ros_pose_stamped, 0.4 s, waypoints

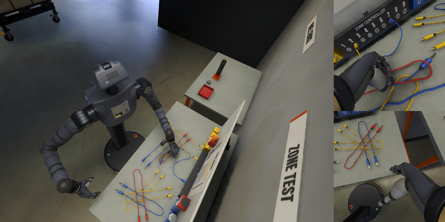R 346 -385 137, -28 58 -77, 85 -23 -48, 96, tips 15 -12 123, 21 106 124, 4 106 125, -13 107 122, -28 104 102. L 508 183 10, 3 -22 -97, -99 -10 0, 0, tips 18 -37 107, 19 -50 108, 6 -44 63, -10 -41 57, -22 -41 52. Base. Camera 712 -247 1311, -36 45 -82, 67 74 11
right_pose: {position: {x: 0.3459, y: -0.3849, z: 0.1374}, orientation: {x: -0.783, y: -0.520, z: -0.048, w: 0.337}}
right_gripper: {position: 0.0960}
right_thumb: {thumb_x: 0.0150, thumb_y: -0.0121, thumb_z: 0.1231}
right_index: {index_x: 0.0211, index_y: 0.1057, index_z: 0.1242}
right_middle: {middle_x: 0.0040, middle_y: 0.1064, middle_z: 0.1253}
right_ring: {ring_x: -0.0125, ring_y: 0.1068, ring_z: 0.1216}
right_little: {little_x: -0.0282, little_y: 0.1044, little_z: 0.1022}
left_pose: {position: {x: 0.5077, y: 0.1826, z: 0.0098}, orientation: {x: 0.738, y: -0.665, z: 0.086, w: 0.074}}
left_gripper: {position: 0.0000}
left_thumb: {thumb_x: 0.0179, thumb_y: -0.0366, thumb_z: 0.1069}
left_index: {index_x: 0.0194, index_y: -0.0503, index_z: 0.1081}
left_middle: {middle_x: 0.0061, middle_y: -0.0440, middle_z: 0.0634}
left_ring: {ring_x: -0.0102, ring_y: -0.0406, ring_z: 0.0574}
left_little: {little_x: -0.0215, little_y: -0.0411, little_z: 0.0519}
base: {forward: 0.0000, left: 0.0000, turn_left: 0.000}

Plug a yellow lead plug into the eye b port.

right_pose: {position: {x: 0.3460, y: -0.3853, z: 0.1372}, orientation: {x: -0.783, y: -0.520, z: -0.048, w: 0.337}}
right_thumb: {thumb_x: 0.0149, thumb_y: -0.0120, thumb_z: 0.1231}
right_index: {index_x: 0.0211, index_y: 0.1056, index_z: 0.1243}
right_middle: {middle_x: 0.0039, middle_y: 0.1063, middle_z: 0.1253}
right_ring: {ring_x: -0.0126, ring_y: 0.1067, ring_z: 0.1216}
right_little: {little_x: -0.0282, little_y: 0.1043, little_z: 0.1022}
left_pose: {position: {x: 0.5124, y: 0.1228, z: 0.0473}, orientation: {x: 0.708, y: -0.689, z: 0.113, w: 0.111}}
left_gripper: {position: 0.0004}
left_thumb: {thumb_x: 0.0190, thumb_y: -0.0496, thumb_z: 0.0989}
left_index: {index_x: 0.0218, index_y: -0.0384, index_z: 0.0999}
left_middle: {middle_x: 0.0061, middle_y: -0.0439, middle_z: 0.0633}
left_ring: {ring_x: -0.0100, ring_y: -0.0431, ring_z: 0.0558}
left_little: {little_x: -0.0210, little_y: -0.0408, little_z: 0.0519}
